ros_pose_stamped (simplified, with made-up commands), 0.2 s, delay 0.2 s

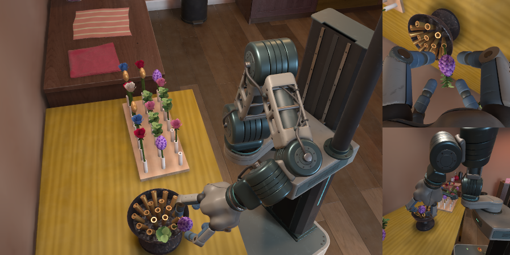R 487 163 1024, 36 -45 -81, 72 69 -6, 60, tips 0 -39 157, 39 0 157, 0 40 157, -39 0 157. Base. Camera 771 571 1847, -39 -58 -71, -83 56 0
pose: {position: {x: 0.4866, y: 0.1629, z: 1.0241}, orientation: {x: 0.367, y: 0.879, z: -0.146, w: 0.267}}
gripper: {position: 0.0600}
thumb: {thumb_x: 0.0000, thumb_y: -0.0393, thumb_z: 0.1567}
index: {index_x: 0.0392, index_y: 0.0000, index_z: 0.1571}
middle: {middle_x: 0.0000, middle_y: 0.0397, middle_z: 0.1572}
ring: {ring_x: -0.0391, ring_y: 0.0000, ring_z: 0.1572}
base: {forward: 0.0000, left: 0.0000, turn_left: 0.000}

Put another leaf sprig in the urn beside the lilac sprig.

pose: {position: {x: 0.4479, y: 0.1360, z: 1.0591}, orientation: {x: 0.434, y: 0.855, z: -0.117, w: 0.259}}
gripper: {position: 0.0613}
thumb: {thumb_x: 0.0000, thumb_y: -0.0400, thumb_z: 0.1577}
index: {index_x: 0.0398, index_y: 0.0000, index_z: 0.1571}
middle: {middle_x: 0.0000, middle_y: 0.0403, middle_z: 0.1572}
ring: {ring_x: -0.0400, ring_y: 0.0000, ring_z: 0.1571}
